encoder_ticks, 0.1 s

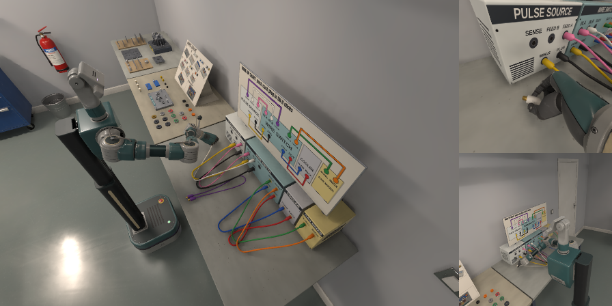R joints 75 21 -107 89 24 -77 154, 640 -9 885, 45 30 -84, 60 -80 3, 6, tips 15 32 124, 16 61 125, 7 45 62, -10 43 56, -22 41 51. Torso joints 750. Base. Camera 209 -992 1979, 32 57 -76, 88 -48 1
2902,2284,833,3061,2321,1167,3797,6,15,32,124,16,61,125,7,45,62,-10,43,56,-22,41,51,750,0,0,2048

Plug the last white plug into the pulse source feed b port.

2950,2289,837,3107,2340,1088,3803,0,17,50,118,19,43,119,7,45,63,-11,43,56,-21,41,51,751,0,0,2048
